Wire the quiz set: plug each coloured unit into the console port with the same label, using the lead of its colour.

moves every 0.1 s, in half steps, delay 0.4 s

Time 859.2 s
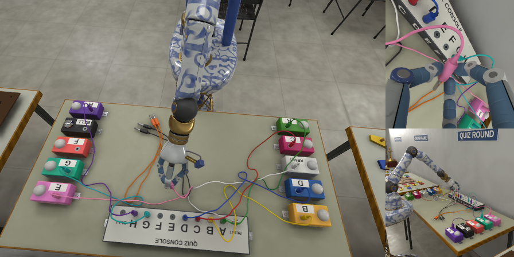C561 R483671295481574435410460480017t500482646i513507644m487507645e509572396

R494522480470494472500
R496524478470496472500
R498526474468500474500
R500528472468504476500
R500528470470508480500
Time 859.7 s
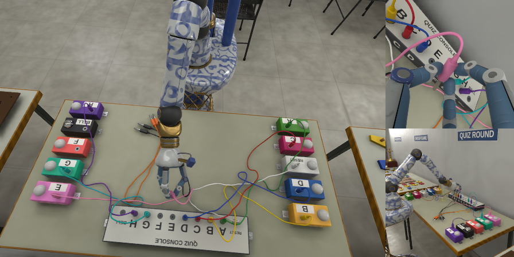C561 R484674288502556417404477482017t500482646i513507645m487507645e498577391

R502526470474508484500t500520489i491488493m511486491
R502524470478508488500
R500516478486506494500
R500510488494504498500
R502504496
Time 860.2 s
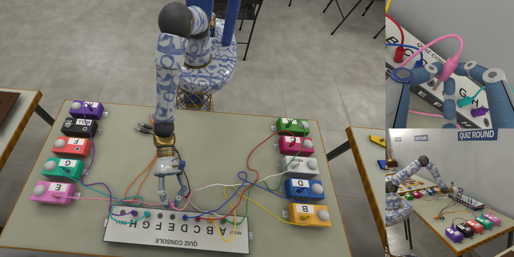C561 R484681280511530405401496487017t500482646i513507645m486507645e489592381

hold
hold
Ri492488494m511485492
hold
R498504498498500498500
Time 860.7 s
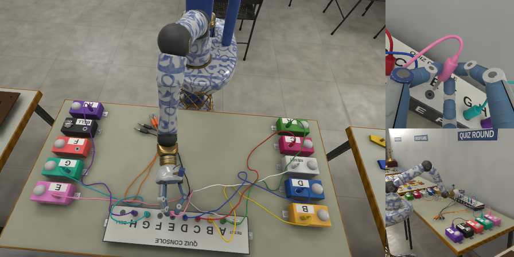C561 R484684275508519402400500492017t500482646i513507645m486507645e488601376

R496510498
R496520498498500498500
R496526498
R498526498
R498518500
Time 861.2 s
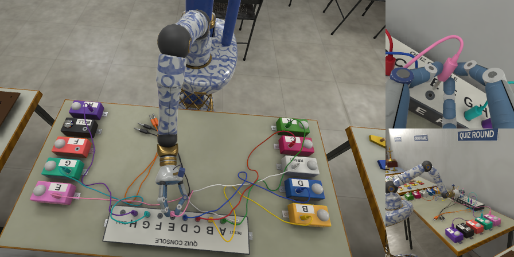C561 R484685275508519402400501492017t500481646i514507645m486507645e488601376

R500516500
R500514500i493488495m510485492
R500510500
hold
R500502500
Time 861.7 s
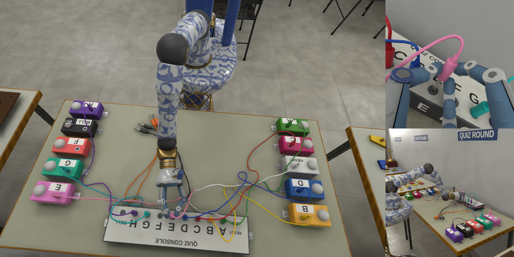C561 R484691275508518402400501492017t500481646i514507645m486507645e487606374

R500502500
hold
hold
R500498504502500500500t500527483i489486492m514484489
R500498506506500500500t500531479i484484487m519481484
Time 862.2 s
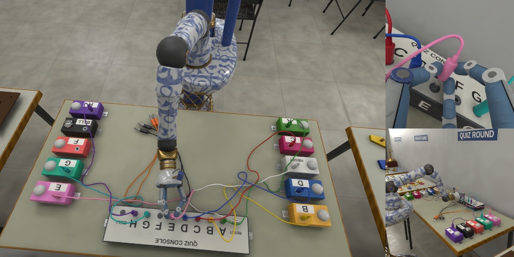C561 R484692275508518402400501492017t500481646i514506645m486507645e487608373

R500498508512500500500t500532479i484483487e512478506
R500498508520500502500t500528482
R500502506528500502500m519480484
R500508504532500502500
R500512504530500502500i487483489
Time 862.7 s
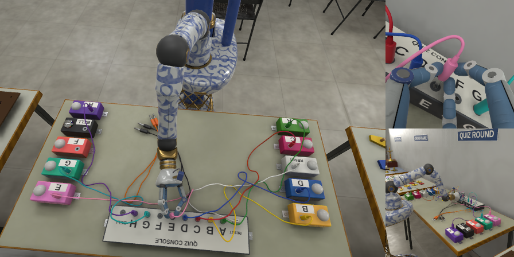C561 R484693275508521402400501492016t500482646i513507644m487507645e487608373

R500512506524500502500
R500512506516500500500
R500512504510500500500
Ri486484490m516481484
hold
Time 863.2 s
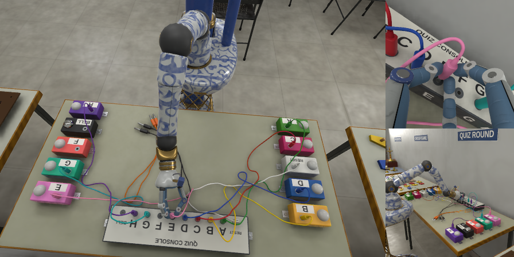C561 R484694275507541409400501492014t500482646i512506644m488506645e489600376

R498502504504500500500
hold
hold
R500500500500500500500
hold
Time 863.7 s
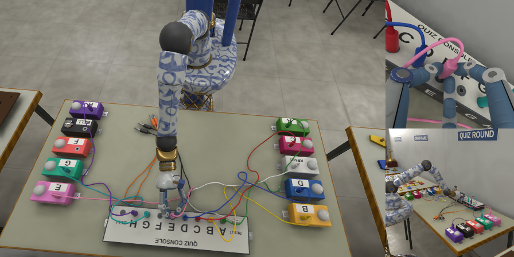C561 R484696275507545411400501493014t500482646i513506644m489506645e489600376

Ri486483490m515481485
hold
R500500500500500500500
hold
hold
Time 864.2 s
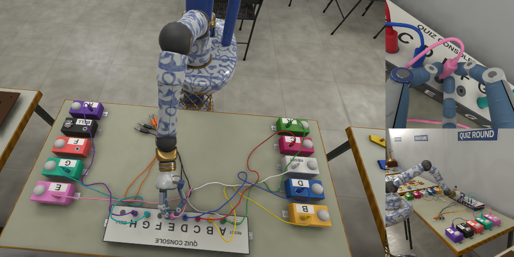C561 R484696275507545411400502493015t500482646i514506645m489506645e489600376

hold
Rt500527483i486485490m515483486
R500500502t500514493i493493496m508492494
R500502506504500502500t500499500i500499500m499500500
Ri501500500m499500500
Rt500499500i501500500m498501500
R498502502t500499499i502501499m497501500
Rt500498499m497502500
R500500500i502501499
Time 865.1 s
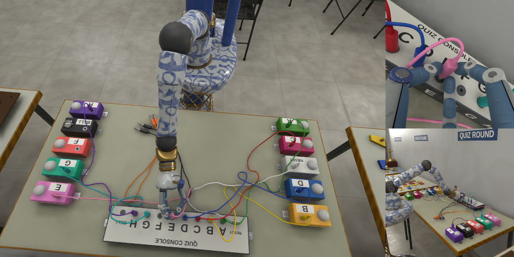C561 R484696276507546411400501493017t500480646i514507645m489506645e489600376

Rt500499500i501500500m497502501
Rt500501500
R498498500m496501501
R498490500502500500500
R498480498508500500500
R500468498516498502500m499500500
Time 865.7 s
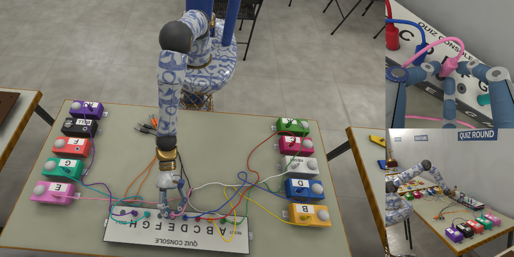C561 R484696276507547412400501493022t500477646i517508644m487507645e489599377

R502458498524498502500m501500500
R500460500526500502500
R500468498526500502500t500498501i502503502m499502501
R502480496518500502500t500503501i498501502m503500501
R504486494510500502500t500503501
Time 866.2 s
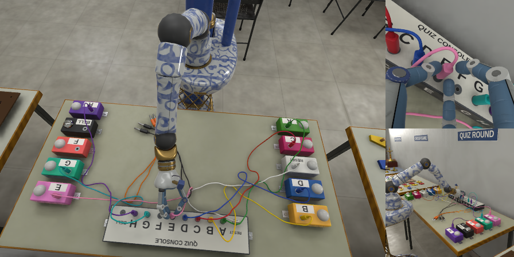C561 R483692276507554416400501492024t500479646i517508645m483508645e489595379

R510494494t500504500i496499500
R506500496t500505500i495498500m504498500
Rt500505500i496497500m504498500
Rt500505500i496497500m504497500
R500500498t500505500i496497500m504497500
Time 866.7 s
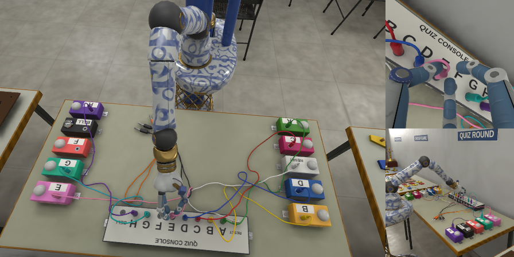C561 R484686275506567426400500492021t500481647i516509647m486508646e483590384

R500502498t500505500i495497500m504497500
R500506498t500505500i495498500m505497500
R500508500t500505500i495497500m505497500
R500518500t500506499i495497499m501498499
R502528500t500501499i494496499
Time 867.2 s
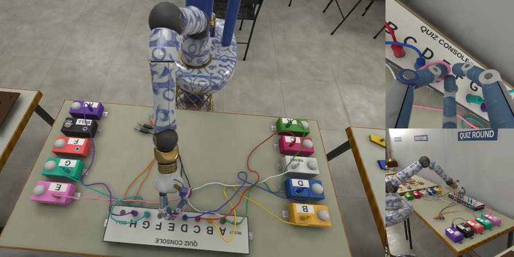C561 R485686275506567426400500492008t500488647i511506647m490506647e483591384

R502538498t500503498i497498498m502496498
R500548498t500508496i490495494m508491495
R500546498t500510496i488494493m507491496
R500536498t500510496i487494493m507491496
R500530496t500511495i486493492m507490495
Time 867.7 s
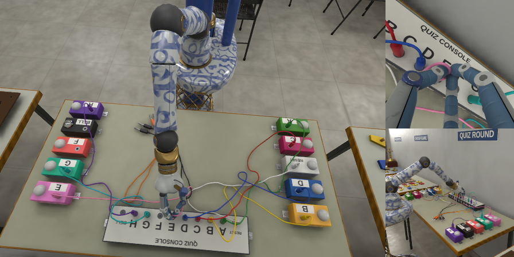C561 R485688275506566425400500492003t500490647i509504648m495507646e484592383

R500530496i484492491m507489494
Rt500512494i483492490m508488493
Rt500513494i482491489m509488493
Rt500514493i481491488m509487492
Ri480490488m511489492
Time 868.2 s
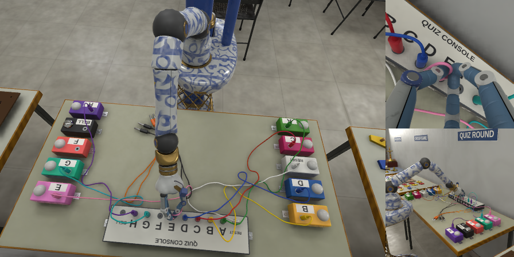C561 R485692275506565424400500492002t500491647i510504648m500507645e485594381

R500524496t500511494i483492489m507489493
R498520496t500500498i495499495m495496499
R498512498t500489500i507506498m483502502
R496502500t500486500i511508499m479505503
R494494502t500486501i511509500m477506504
R494490504t500492501i507505501m479507505
R494490508t500498500m493501501
R498496512t500501500i500500501m500499500
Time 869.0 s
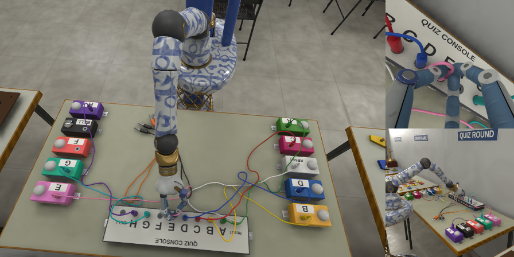C561 R485692275506566425400500492008t500486646i512506646m498508642e485594381

R500496526i500499500m503498500
R497492544e518468516
R493484568504502502500e528450528
R493474588510504508500
R491470598518508514500
